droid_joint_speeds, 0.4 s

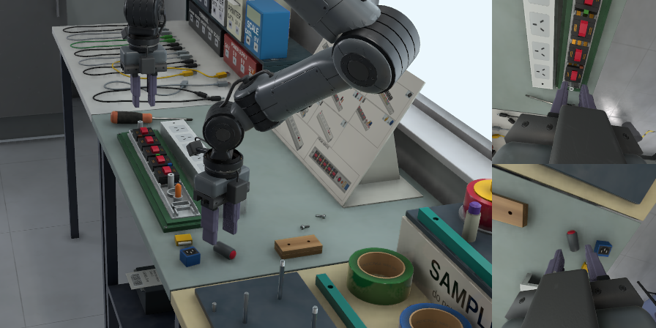R joints 51 35 -128 115 -39 -52 -142, 129 -170 46, 0 0 -100, -88 -47 0, 42. L joints 45 75 -122 132 -23 -51 26, 100 300 120, 0 0 -100, -100 1 0, 25. Torso joints 638. Base. Camera -280 -1317 786, 33 83 -44, 94 -34 5

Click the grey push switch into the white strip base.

[-0.08, -0.08, -0.07, -0.23, 0.23, 0.08, -0.17, 0.55, 0.00, 0.00, 0.00, 0.00, 0.00, 0.00, 0.00, 0.74, 0.000, 0.000, 0.000, 0.000]
